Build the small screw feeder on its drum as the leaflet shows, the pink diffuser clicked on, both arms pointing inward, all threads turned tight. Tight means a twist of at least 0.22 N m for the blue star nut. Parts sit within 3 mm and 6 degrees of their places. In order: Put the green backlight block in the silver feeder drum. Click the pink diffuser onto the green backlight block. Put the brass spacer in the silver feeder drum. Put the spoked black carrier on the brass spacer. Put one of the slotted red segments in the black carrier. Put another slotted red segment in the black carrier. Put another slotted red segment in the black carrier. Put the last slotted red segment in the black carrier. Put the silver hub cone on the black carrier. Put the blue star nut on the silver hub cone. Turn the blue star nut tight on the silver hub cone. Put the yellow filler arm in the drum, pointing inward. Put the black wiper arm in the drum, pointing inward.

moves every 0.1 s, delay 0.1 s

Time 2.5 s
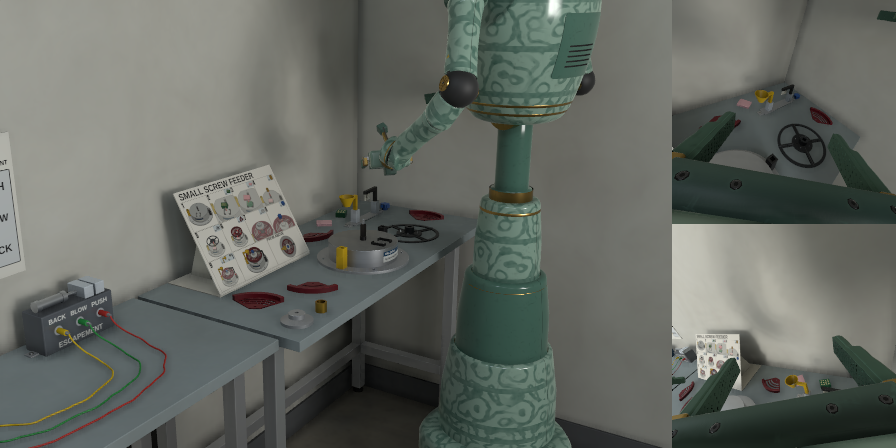C517 R572595888401515508509504600110e685575842 L533632801490534593599496512110e571565708

hold
B500503502
B502510507
B503518513
B504527519
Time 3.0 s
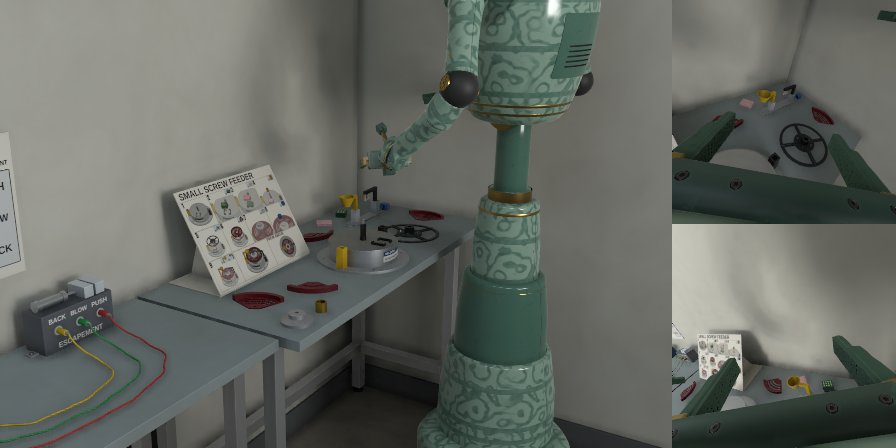C517 R569595886401515506507504600110e682575841 L531631799489534593599496513110e570565707

B506535524
B507541528
L499500499 B506545530
B506546531
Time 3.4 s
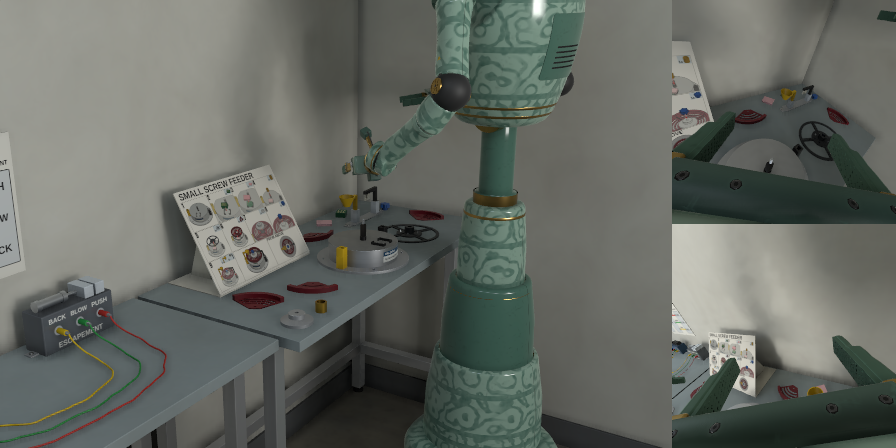C517 R548595871401515499499504600110e667575837 L517632781482534592598496521110e565565694

R501499499 B507545532
B507543530
B506539526
B505533522
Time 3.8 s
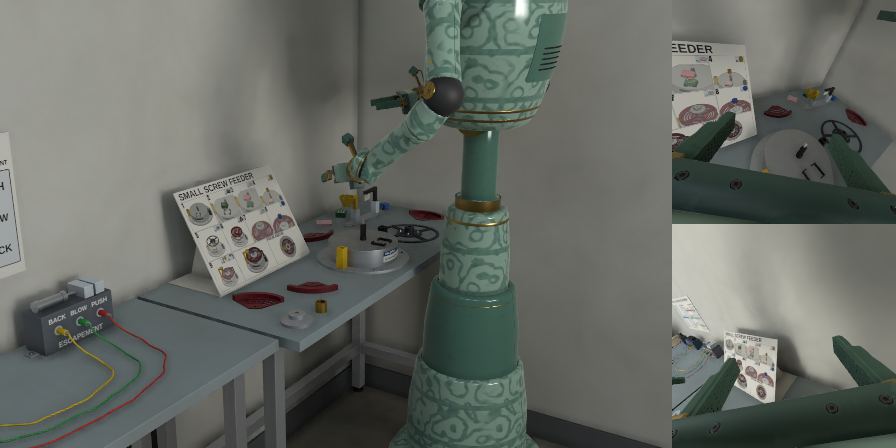C517 R525595851402515490490504599110e646575828 L503632759473534590595496530110e558565677

B504524517
B502515511
hold
hold
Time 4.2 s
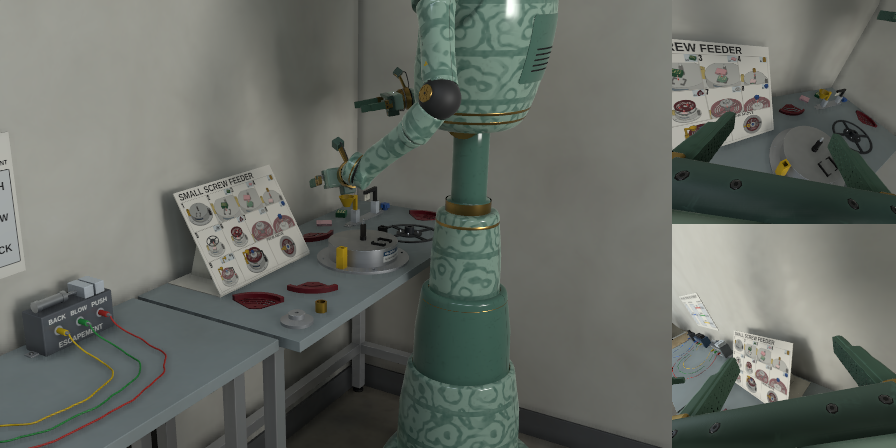C517 R515595841402515485486503599110e635575823 L496632748469534589594495534110e555565667

hold
hold
hold
hold
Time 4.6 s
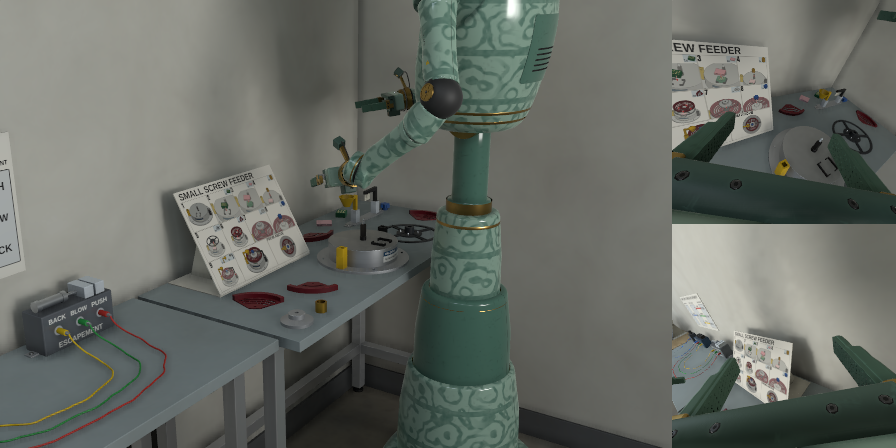C517 R515595842402515485486504599110e635575823 L497632749469534589594496534110e555565667

hold
hold
hold
L496498500500499500500
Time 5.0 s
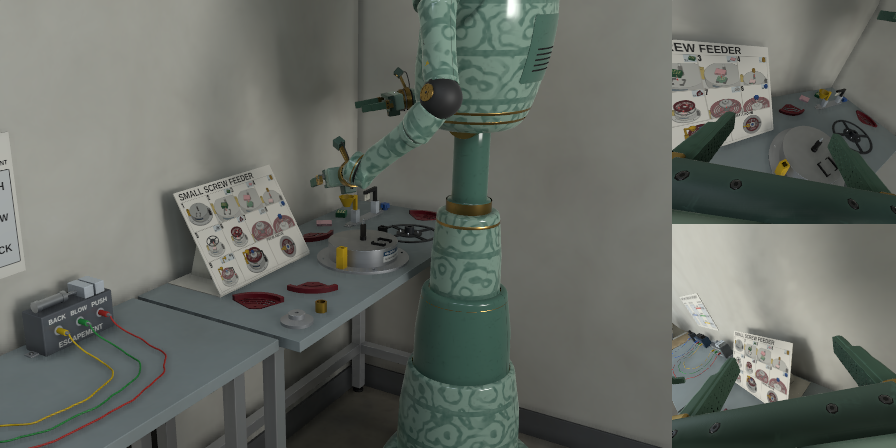C517 R515595842402515485486504599110e635575823 L497632749469534589594496534110e555565667

L488496501500497501500
L479492502500494503500e495501502
L470487504500491503500e493501501
L460482504500488503500e491502502
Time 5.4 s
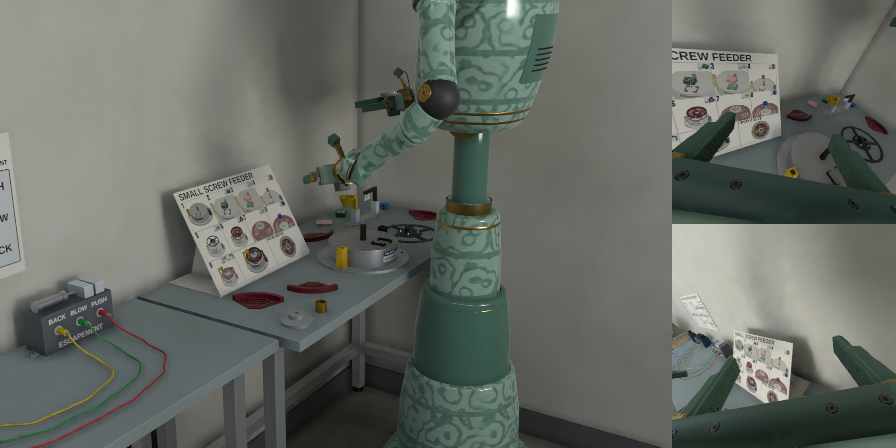C517 R515595842402515485486504599110e635575823 L490629750463533587592498540110e554565667

L453477502500485504500e489502503
L449474500499482503500e487501504
L446470499500481501500e486502505
L447467498500480500500
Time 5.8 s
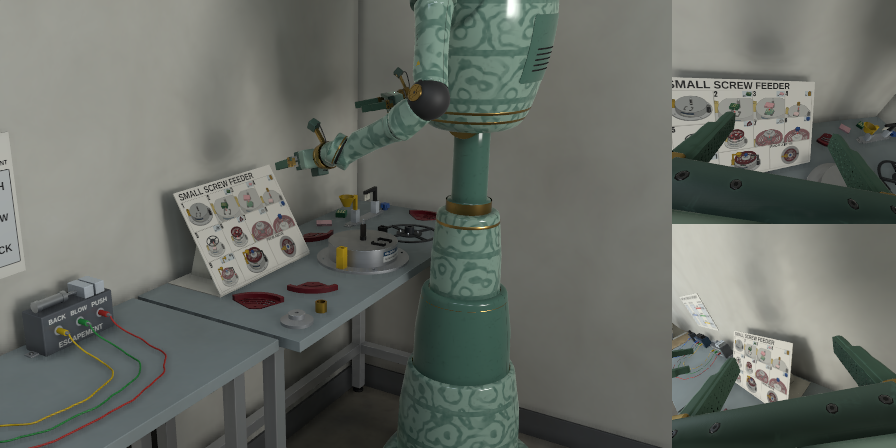C517 R515595842402515485486504599110e635575823 L469619751442532575580502560110e549565668

L450466496500479498500e483502506
L455465495500480495500e482501507
L461466495500482493500e481501507
L469468496500484491500e480500507
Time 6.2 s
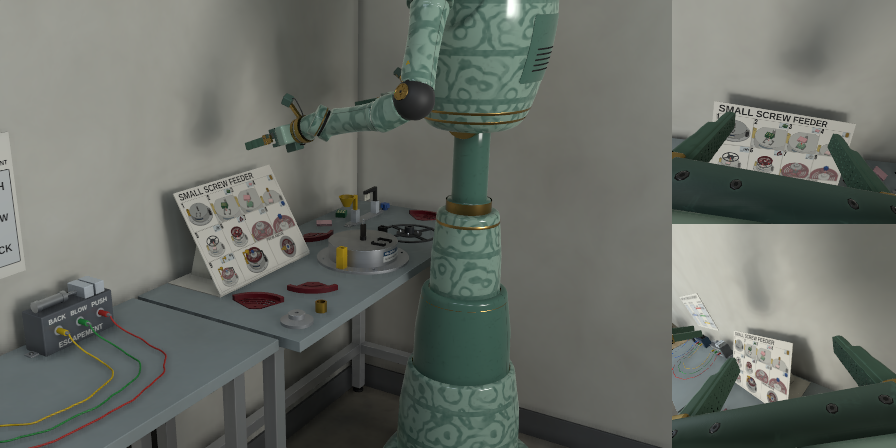C517 R515595842402515485486504599110e635575823 L448604749424535555559499581110e541566671

L478469498499487489500e480499507
L487471500498490488500e480498507
L495473501497493488500e480497507
L501474502496496488500e481496506
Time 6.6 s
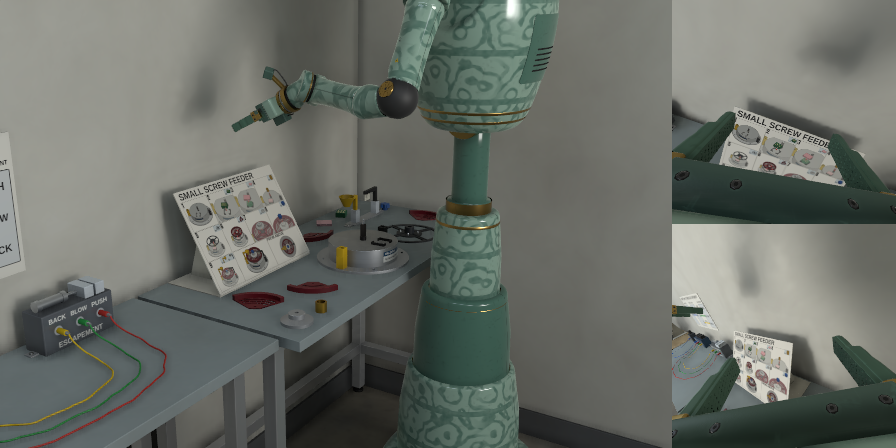C517 R515595842402515485486504599110e635575823 L439592749423549541542492590110e532566674

L506475503495498488500e481496506
L510477503494501489500e482496506
L512478503493503491500e484496505
L512480502493504493500e485495505
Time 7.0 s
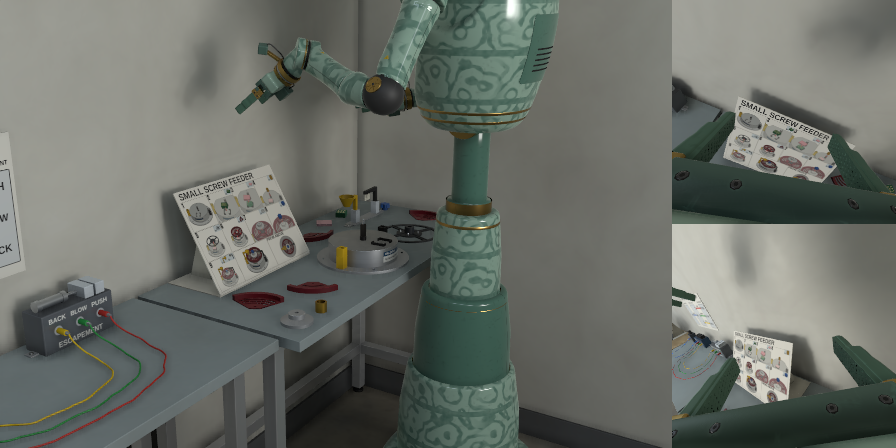C517 R515595842402515485486504599110e635575823 L443581750432564535540492591110e524564676

L512482501493504494500e487495504
L511485500494504495500e489496503
L509488499495504497500e492497502
L507491499496503498500e494498502
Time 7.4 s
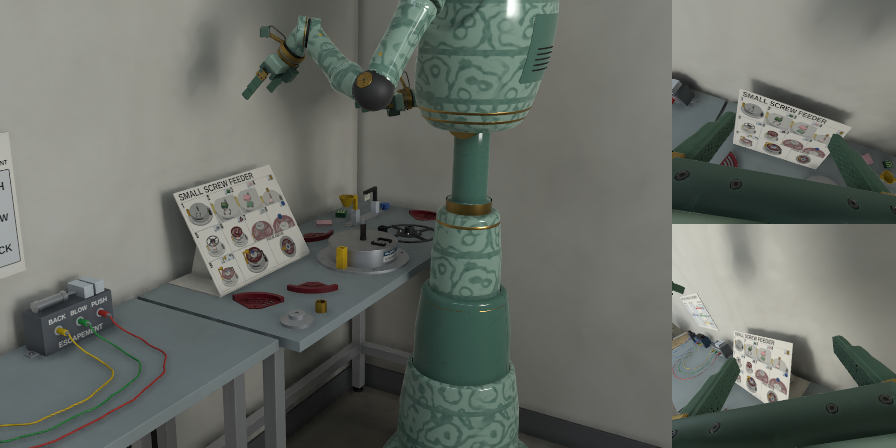C517 R515595842402515485486504599110e635575822 L448573750439572533545498589110e519562678

L504494499497502499500e496499502
hold
hold
hold
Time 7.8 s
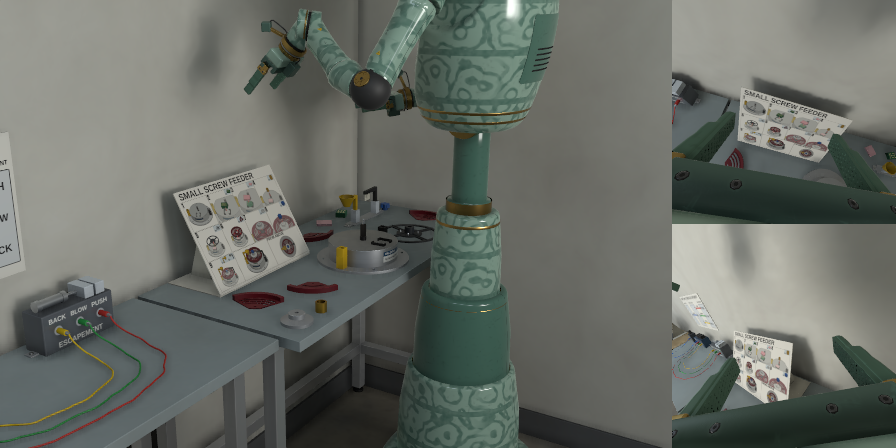C517 R515595842402515485486504599110e635575823 L449571750441574532548500588110e517562679

L501500500
R500499500503499500500
R500498499507498501500
R500497499512496502500
R500496499517494502500
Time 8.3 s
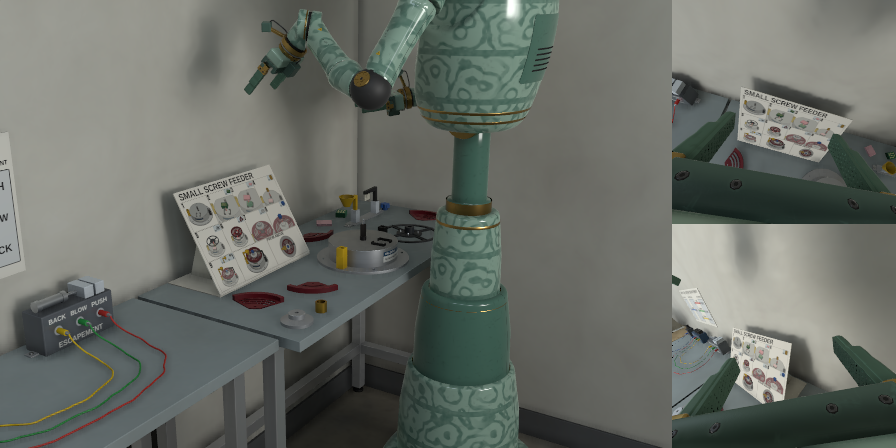C517 R515595842402515484484496599110e635575823 L449571750441574532547500588110e517562679

R500496499521493502500
R500495498526492503500
R501495498530490504500e499499505
R501495499534488505500e498499506
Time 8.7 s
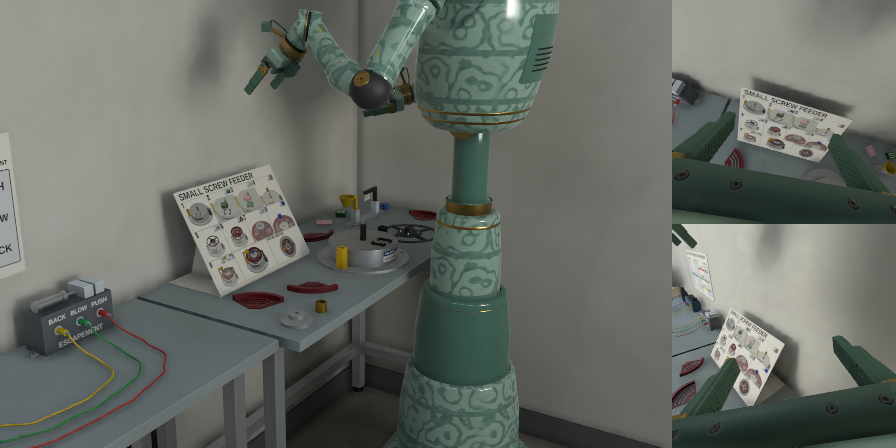C517 R515593841404518479474461588110e635575826 L449571750441574532547500588110e517562679

R501495499538487505500e498499508
R502495500541486506500e499499510
R503496501544484507500e499498511
R503496502547482508500e498497511
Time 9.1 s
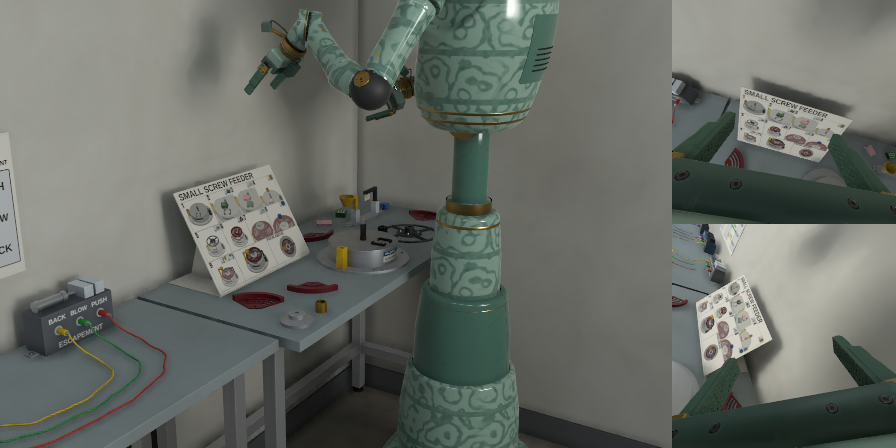C517 R516591841407525473465418544110e635574829 L449571750441574532547500588110e517562679

R504497504550480508500e498497512
R505498506552479508500e498497513
R505498507553477508500e498497513
R506498509554475508500e498496513
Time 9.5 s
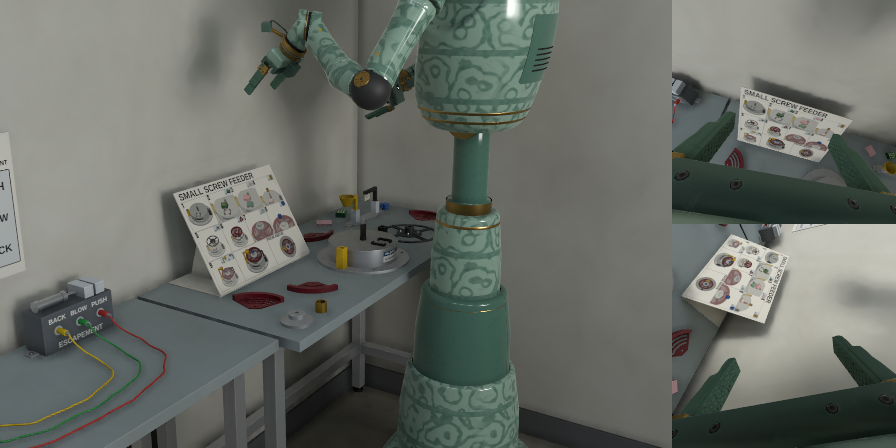C517 R518590843413538470474411463110e634573834 L449571750441574532547500588110e517562679

R507499512555474508500e498496513
R507498515555473508500e498496513
R508498517555471506500e498495513
R508498520554470504500e498495514
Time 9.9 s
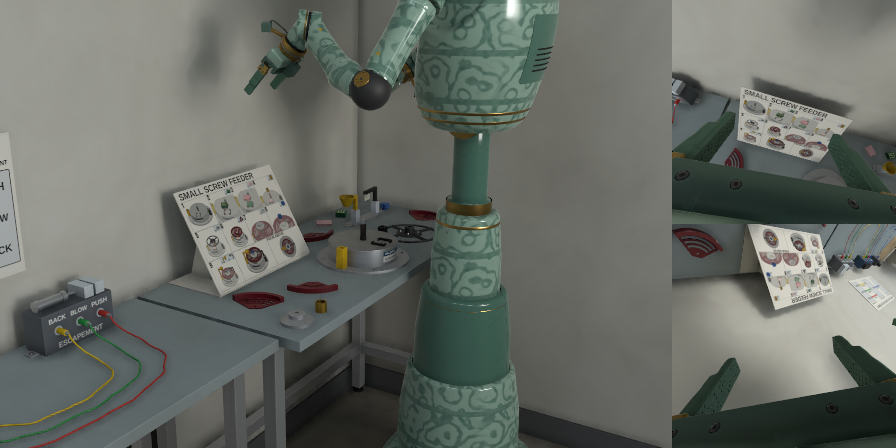C517 R521589848419553474511470405110e633571839 L449571750441574532547500588110e517562679

R508497521553470503500e498495513
R509495523552469501500e499495512
R510493524550469500500e498494512
R510493526548470498500e499495512
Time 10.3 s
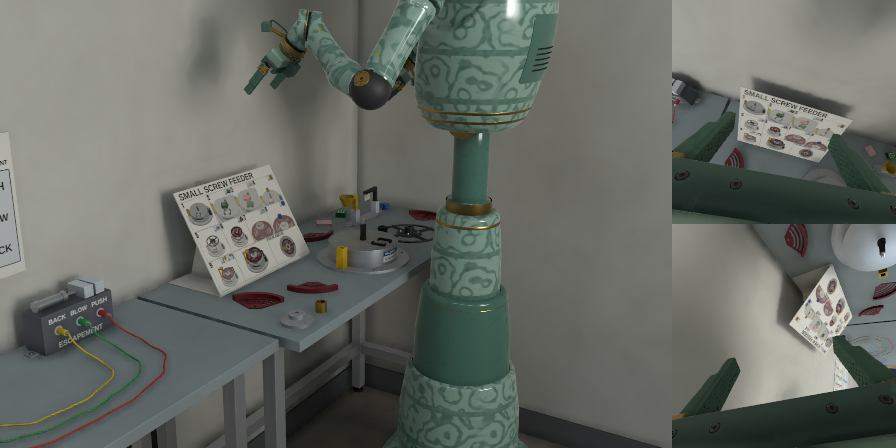C517 R525587858427567487553544428110e632569845 L449571750441574532547500588110e517562679

R509491526546471496500e498495511
R510490526544472494500e498494510
R510489525541473492500e499495509
R509488525538475491500e498495509
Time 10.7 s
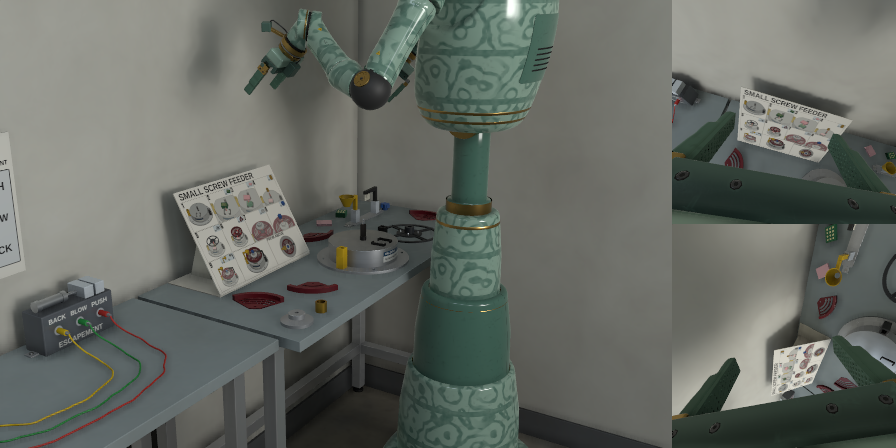C517 R529583870434575506575566498110e632566850 L449571750441574532547500588110e517561679

R509487523535477491500e499495508
R509487521531479490500e499496507
R509487520528481490500e499496507
R508488518525483490500e499497506
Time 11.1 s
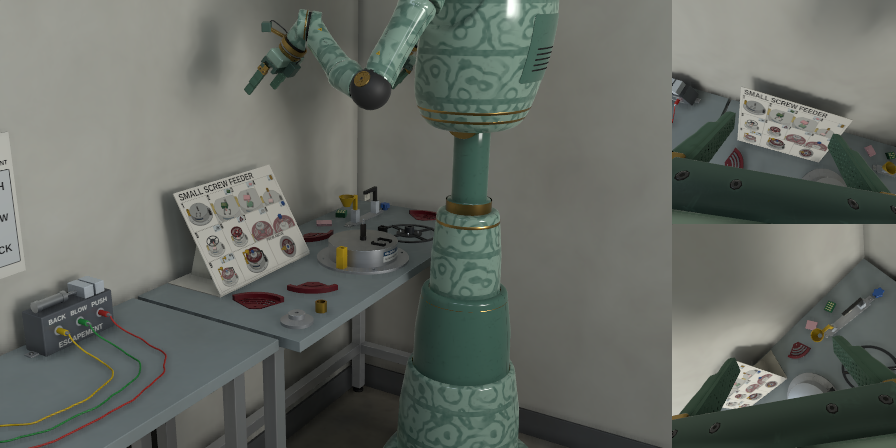C517 R533578879441577524574541554110e631564854 L449571750441574532547500588110e517561679

R507489515522486491500e499497505
R506490513518489492500e499497504
R505491510514491493500e499498503
R504493507511493495500e499498502
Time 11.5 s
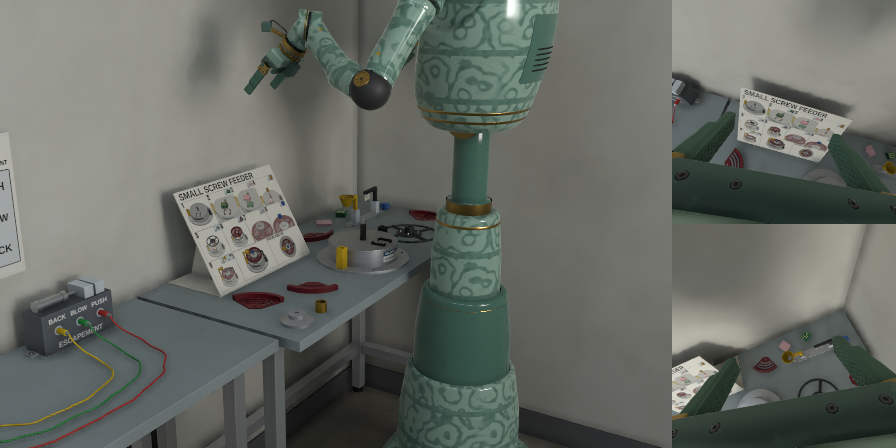C517 R536573886445575536564510576110e631562856 L449571750441574532547500588110e517562679

R503495505507495496500e500499502
R502497503504498498500
hold
R500500500500500500500
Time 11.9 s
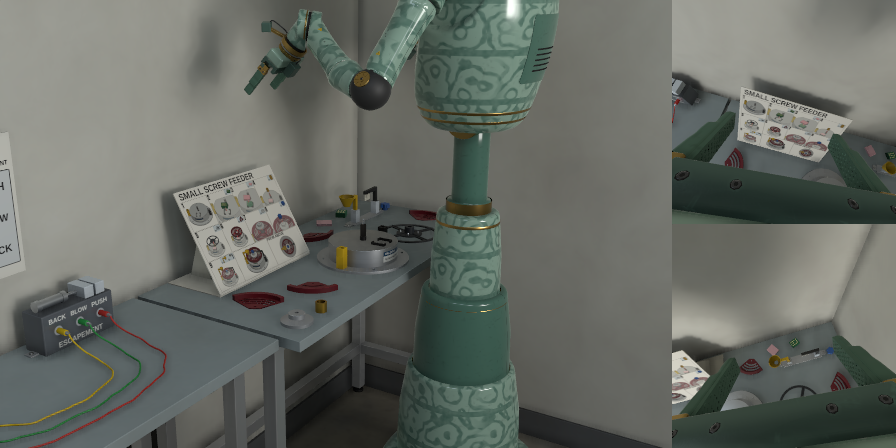C517 R537571888446574540560500580110e631562857 L449571750441574532547500588110e517562679

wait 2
L500500500
R500502500e502499503 L500502500e497498496
R500505500e505497509 L500504500e493496491
R501508500e506497513 L500507499e491496488
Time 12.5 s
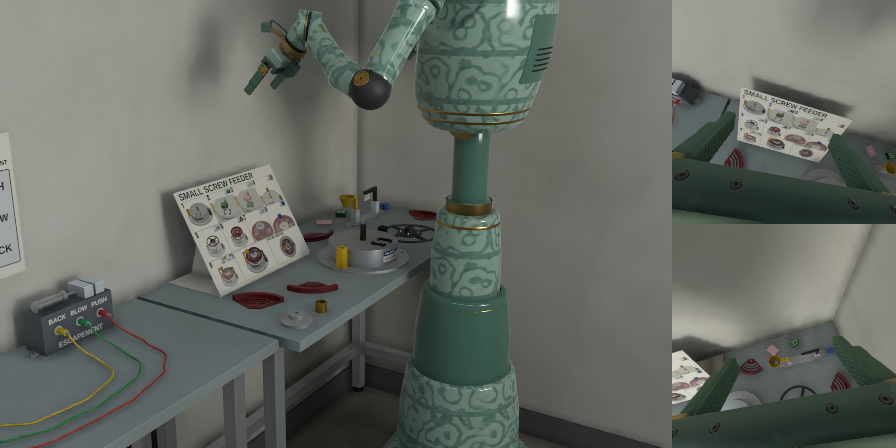C517 R537572888446574540560500580110e632562858 L449572750441574532547500588110e517561678

R500511499e506500513 L501511500e491500489
R500514499e505504511 L500514500e492504491
R500517500e504507511 L500517500e492507491
R501520500e504509511 L500520500e492509491
